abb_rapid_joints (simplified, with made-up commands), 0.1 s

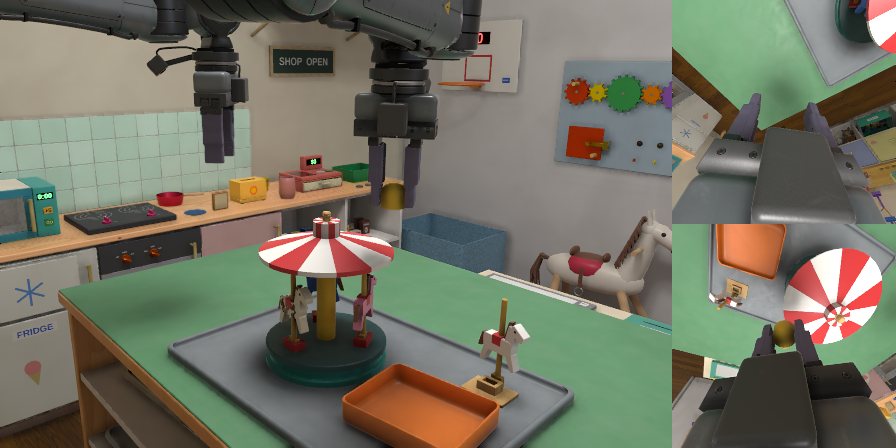R joints -8 -1 -13 98 -62 -93 -139, 321 -90 243, 0 1 -100, -55 83 1, 30. L joints -25 -3 5 117 -18 -92 -32, 281 241 263, 0 0 -100, -71 -71 0, 63. Torso joints 750. Base. Camera -203 -550 398, 66 71 -27, 73 -68 1
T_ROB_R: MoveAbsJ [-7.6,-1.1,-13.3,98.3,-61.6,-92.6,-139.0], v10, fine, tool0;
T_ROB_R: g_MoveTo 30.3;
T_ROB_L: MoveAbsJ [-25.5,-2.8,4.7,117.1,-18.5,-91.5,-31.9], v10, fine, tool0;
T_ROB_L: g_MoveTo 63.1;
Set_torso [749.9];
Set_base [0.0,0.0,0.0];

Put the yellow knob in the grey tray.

T_ROB_R: MoveAbsJ [-7.0,1.5,-10.1,96.9,-53.4,-89.8,-128.3], v300, fine, tool0;
T_ROB_R: g_MoveTo 16.0;
T_ROB_L: MoveAbsJ [-25.4,-2.6,4.5,117.0,-18.4,-91.5,-31.7], v10, fine, tool0;
Set_base [-0.1,-0.1,0.0];
